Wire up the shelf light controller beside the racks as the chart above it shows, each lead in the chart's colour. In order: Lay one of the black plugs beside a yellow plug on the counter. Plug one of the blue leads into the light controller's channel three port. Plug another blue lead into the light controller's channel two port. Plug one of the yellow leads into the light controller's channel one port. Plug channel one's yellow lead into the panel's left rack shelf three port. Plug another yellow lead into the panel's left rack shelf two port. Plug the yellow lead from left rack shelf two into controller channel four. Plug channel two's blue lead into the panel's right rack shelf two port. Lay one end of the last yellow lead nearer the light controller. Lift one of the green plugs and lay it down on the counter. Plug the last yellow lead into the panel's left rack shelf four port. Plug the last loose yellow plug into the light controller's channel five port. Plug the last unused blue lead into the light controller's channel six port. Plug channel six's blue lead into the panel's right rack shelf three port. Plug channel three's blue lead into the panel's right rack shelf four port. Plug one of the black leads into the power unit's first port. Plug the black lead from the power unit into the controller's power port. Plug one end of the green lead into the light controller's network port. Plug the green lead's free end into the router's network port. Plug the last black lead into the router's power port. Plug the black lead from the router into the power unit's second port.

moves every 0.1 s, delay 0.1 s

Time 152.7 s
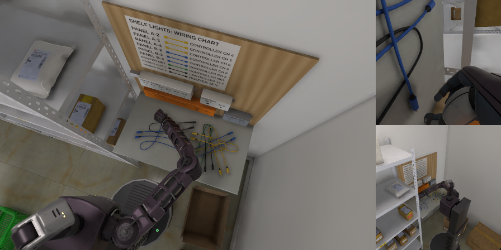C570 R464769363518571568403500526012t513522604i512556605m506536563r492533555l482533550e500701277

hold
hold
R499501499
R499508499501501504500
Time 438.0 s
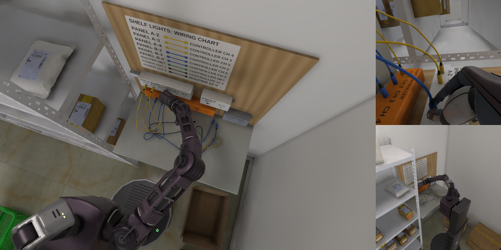C570 R474725371506572569407479530001t512529604i513548606m506538554r492536548l482534544e499672275

hold
hold
Rt502520492i502480491
R498499502t502522490i502478489
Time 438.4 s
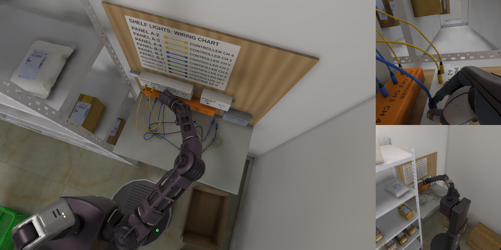C570 R474725371506572569407479530001t512529604i515548606m506538553r492536547l482535543e499672275

R499499503500499499500i503477489
R499499504500498499500t502522491
R501500506501496499500e499509505
R502501508502494500500e499513505
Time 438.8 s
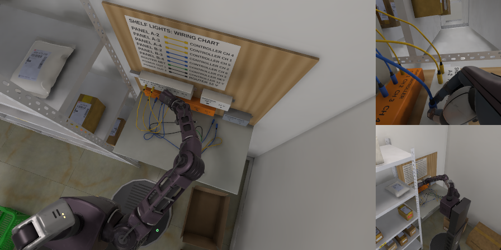C570 R474725371505572569406480529000t512530604i514548606m506538553r492536547l482535543e498672276

R504501509502492500500e498517508
R505501511502491499500e495517509
R505501512502493499500
R505502512502496499500
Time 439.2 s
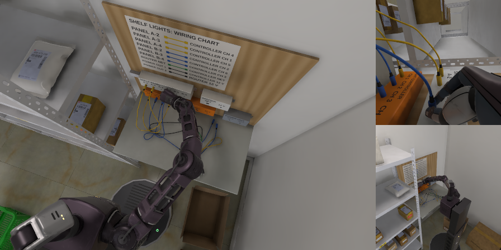C570 R475725372498571571404479518000t515530604i514548606m506538553r492536547l482535543e498677278

Rt496521491
R503502508500501500500t499521491i504476488
R500502506499507500500
R498501503498513500500
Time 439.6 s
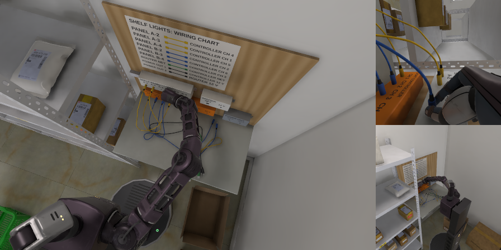C570 R475725373496570571403480514000t516531604i514548606m506538553r492536547l482535543e497679279

R496501500497516501500
R495501498497515501500
R496500498
R498500499499504500500
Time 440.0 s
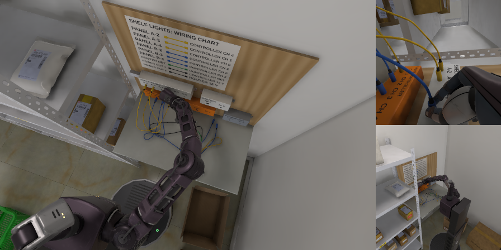C570 R475725373508573568408479532001t514529604i515548606m506538553r492536547l482535543e499673276

R498500499500501500500t503519492i503480491m500500499
Rt502512496i501487495l500500499
Rt503511497i501489496
Rt502506498i501494498
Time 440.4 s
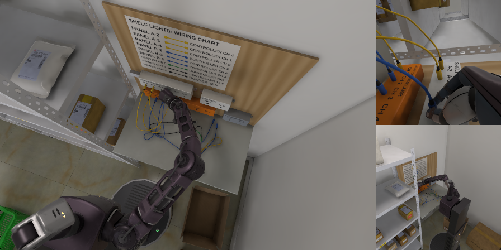C570 R474725373510573568409479536001t513529604i513548606m506538552r492536547l482535543e499673275

Rt500501500i501500500m500500501l500500501
Rt500499500i500502500
Rt500497500i500504500
Rt500493499i499509499m500500502r500500501l501499502
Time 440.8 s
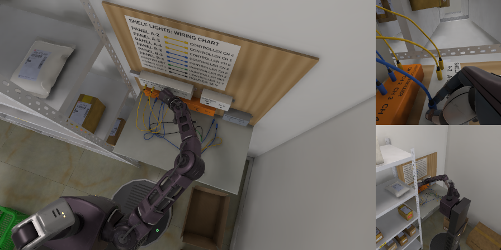C570 R474725373510573568409479536004t513527605i514550606m506538553r492536547l481535543e499673275

Rt500493499m500499504r500497503
Rt500497500i499505500m500500504r500498505l501498504
Rm500501504r500499503l500499503
R499496498i500499500m500500502r500500502l500500503
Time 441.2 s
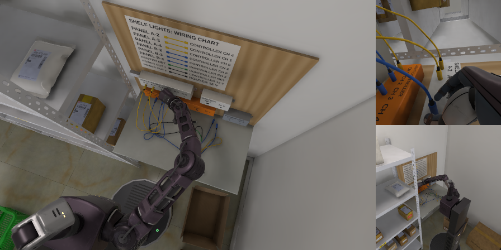C570 R474725373510573568409479536014t513521604i513558605m506537557r492534551l482533546e499673275

R499491494m500500502r500500502l500500502
R499488491501502499500m500500502
R498489488503506497500r500500502
R497492489504508497500m500500502r500500502l500500501
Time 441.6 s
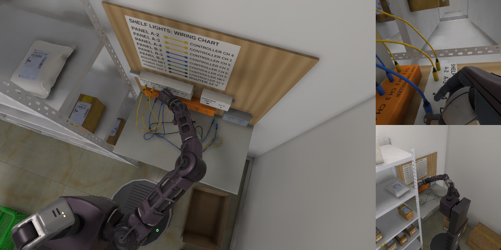C570 R474722371512572568409480537013t513522604i513557605m506537560r492534553l482533549e500670273

R497496493
Rr500500502
R499500500500500499500m500500501
Rl501499501
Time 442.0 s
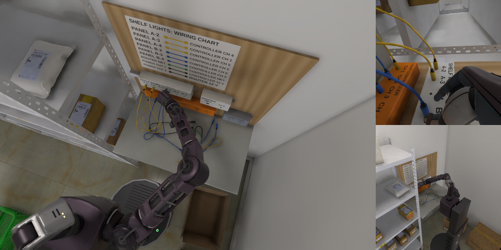C570 R474721368518570569411480542012t513522604i513557605m506537561r492534555l482533550e502668270

R498499499
Rm500499501
Rt499497501i499505501
Rt499487502i499515502
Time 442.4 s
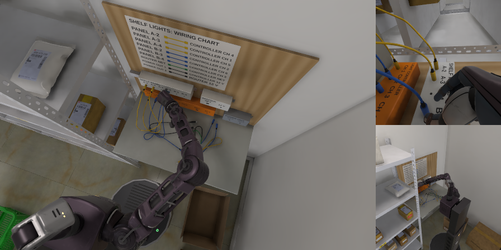C570 R474721368518570569411481542012t513522605i513557605m506537562r492534556l482532550e501668270

Rt500476501i500525500
Rt501473498i501526497
Rt501480497i501518497
Rt500489497
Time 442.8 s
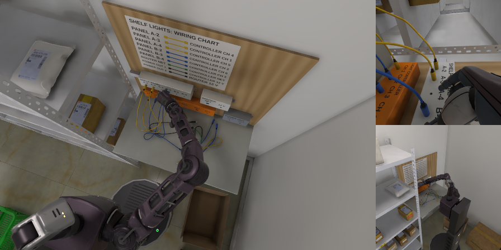C570 R474721368518570569411481542050t513497605i513584605m506536563r492534556l482532550e501668270

hold
hold
hold
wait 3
R501501476501509497500t500508500i499490499
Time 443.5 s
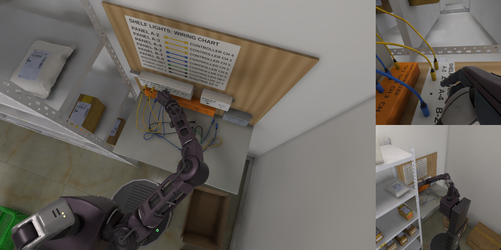C570 R474721368518570569411481542060t513490603i513589604m506536563r492534556l482532550e501668270

R504504452501518494500t501514496i500484491
R508512437498521493500t500516489i500484488
R511522439494518494500t500513488i501489489e517497470
R513532443490515495500t500511491i501490495e520513473
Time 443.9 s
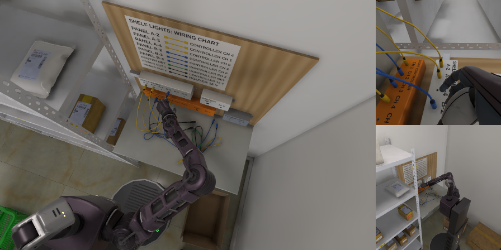C570 R476723353534568565419486558038t513503600i513572597m506536563r492534556l482532550e507663260

R514536446487512497500t501511496i501490498e523525472
R515539447486511498500t501510498i501492499e524532470
R516541448485510500500t500505499i500495500e522537469
R516542450484510502500t500501500i500496500e518540469
